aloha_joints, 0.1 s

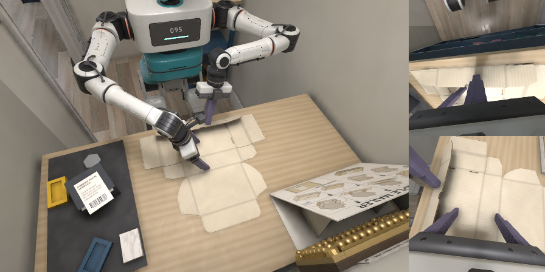R joints 94 19 -98 63 -65 70 -51, 575 -20 18, 0 42 -91, 100 1 0, 110. L joints 96 33 -91 117 -101 77 -94, 447 49 42, 30 -20 -93, 2 98 -20, 0. Torso joints 229. Base. Camera 938 -168 751, -50 21 -84, 31 95 6
[1.671, 0.584, -1.584, 2.039, -1.762, 1.338, -1.637, 0.00, 1.637, 0.324, -1.706, 1.097, -1.130, 1.215, -0.888, 0.86, 0.229, 0.000, 0.000, 0.000]

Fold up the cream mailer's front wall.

[1.638, 0.566, -1.582, 1.919, -1.685, 1.328, -1.751, 0.00, 1.607, 0.312, -1.722, 1.083, -1.146, 1.195, -0.901, 0.86, 0.227, 0.000, 0.000, 0.000]
